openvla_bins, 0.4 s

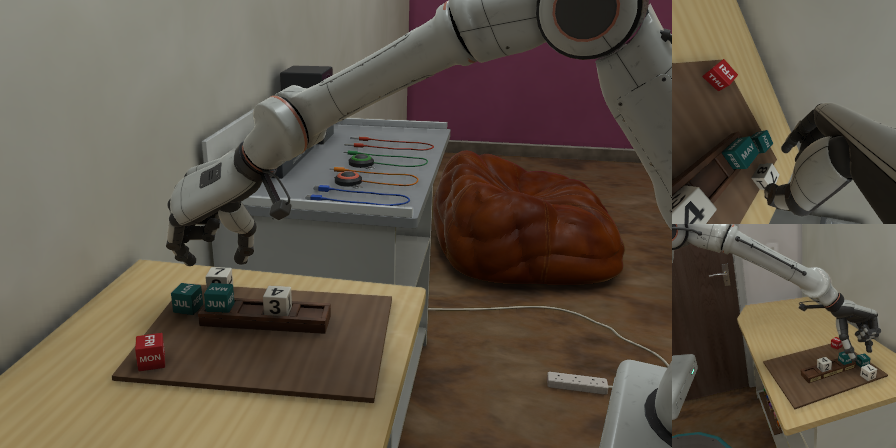R -198 52 1110, -1 66 75, -100 3 -4, 38, tips 21 25 177, 21 108 178, 9 62 105, -14 57 94, -30 55 84. Camera 562, -2 -92 -38

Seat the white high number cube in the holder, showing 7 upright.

126 124 138 73 147 127 71 128 128 128 128 128 128 128 128 128 128 128 128 128 128 128
